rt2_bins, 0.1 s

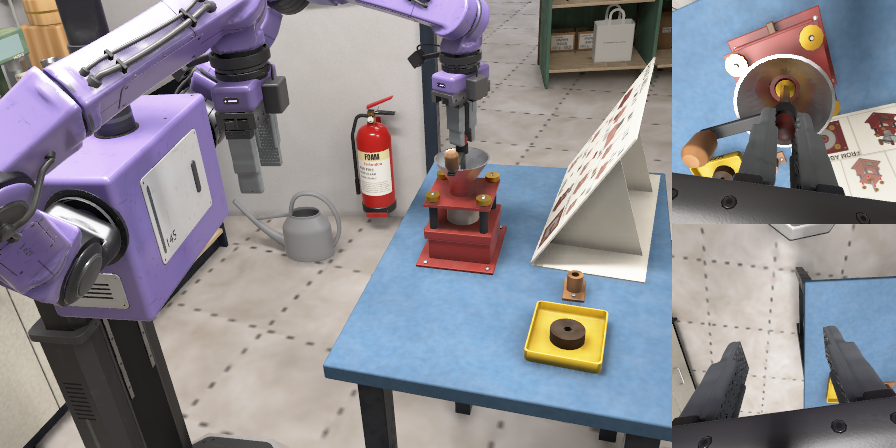R 340 -152 368, 0 0 -100, 0 100 0, 66. L 561 251 236, 0 0 -100, 62 79 0, 17. Base. Camera 634 -855 710, -24 83 -50, 97 22 -11

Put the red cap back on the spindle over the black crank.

0 128 128 128 128 128 128 77 128 128 125 128 128 128 255 128 128 128
